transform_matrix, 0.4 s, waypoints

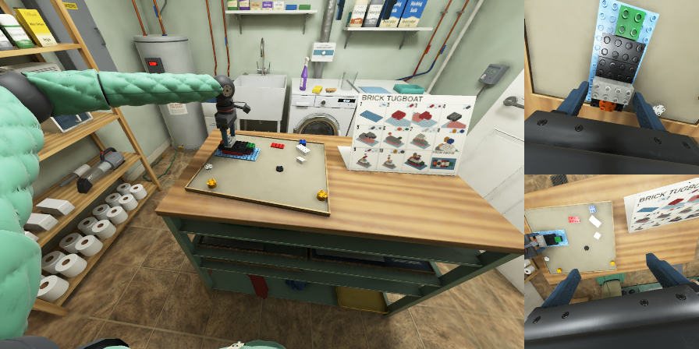R 788 -208 488, 0 0 -100, 0 -100 0, 110. L 824 205 82, 0 0 -100, -99 14 0, 73. Camera 149 7 469, 75 6 -65, 8 -100 0
right matrix: 1.000 0.000 -0.002 0.788 0.000 -1.000 -0.002 -0.208 -0.002 0.002 -1.000 0.488; gripper: 0.110
left matrix: -0.136 -0.991 -0.001 0.824 -0.991 0.136 0.000 0.205 0.000 0.001 -1.000 0.082; gripper: 0.073

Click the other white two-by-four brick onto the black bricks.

right matrix: 1.000 0.000 -0.001 0.787 0.000 -1.000 -0.001 -0.208 -0.001 0.001 -1.000 0.487
left matrix: 0.028 -1.000 0.000 0.830 -1.000 -0.028 -0.003 0.141 0.003 0.000 -1.000 0.109
